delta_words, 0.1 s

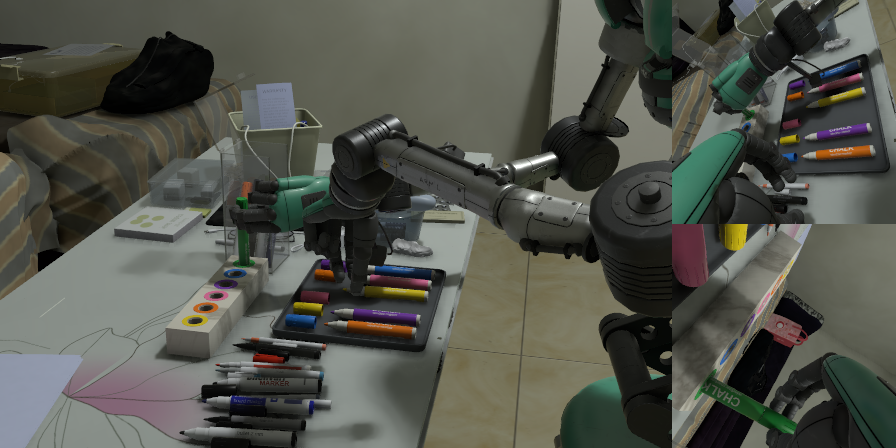R -135 441 1241, -83 15 53, -54 0 -84, 13, tips 15 32 124, 24 60 126, 6 60 125, -10 43 56, -22 42 51. L 19 438 996, 0 100 0, 31 0 -95, 25, tips 15 -27 125, 24 -67 125, 6 -67 125, -9 -40 65, -21 -39 59. Base. Camera 1016, 0 35 94, 100 0 0

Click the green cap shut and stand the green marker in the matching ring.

R right 18 up 1 near 12 tipaway 0 open 2t500499500i500501500m500501500r500499500l500500500 L right 6 down 3 away 4 cw 3 close 1t500500500i500499500m500499500r500500500l500501500 B500500500
